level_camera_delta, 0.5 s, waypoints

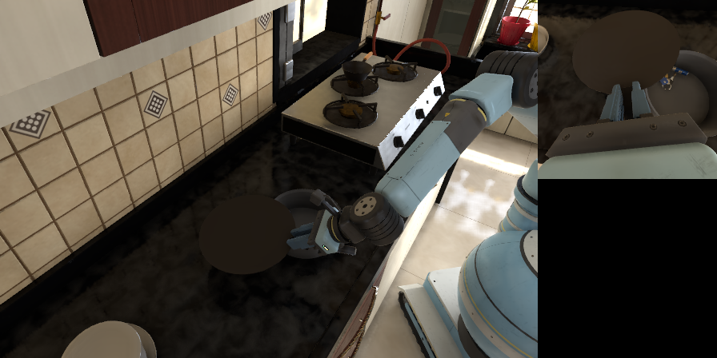R 64 688 582, -68 66 33, 35 -10 93, 20. Camera 825, 0 65 76, 100 0 0

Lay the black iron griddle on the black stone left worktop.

R428541460494491514480
